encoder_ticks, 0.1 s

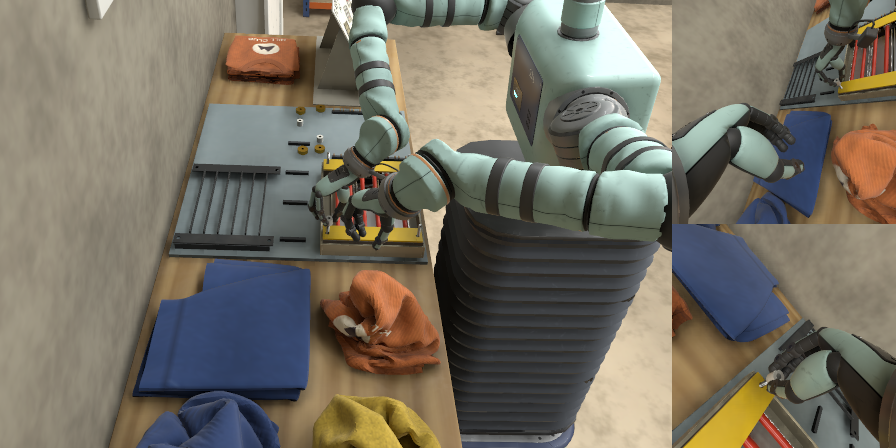R joints 99 20 -101 100 67 -78 134, 445 85 91, 1 5 -100, 99 17 2, 7, tips 12 28 104, 21 46 106, 6 49 105. L joints 67 113 -64 128 125 -47 0, 393 326 259, 0 -1 -100, -77 64 -1, 19, tips 12 -23 105, 20 -55 105, 5 -55 105. Torso joints 265. Base. Camera 480 1065 927, -4 -75 -66, -100 1 5
3170,2270,893,3190,2813,1159,3567,7,12,28,104,21,46,106,6,49,105,2815,3335,1317,3501,3470,1516,2050,19,12,-23,105,20,-55,105,5,-55,105,265,0,0,2048

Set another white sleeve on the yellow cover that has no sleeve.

3163,2267,891,3186,2802,1160,3571,0,16,40,100,19,39,103,5,45,103,2815,3335,1317,3500,3470,1516,2050,20,12,-23,105,20,-54,105,5,-55,105,265,0,0,2048
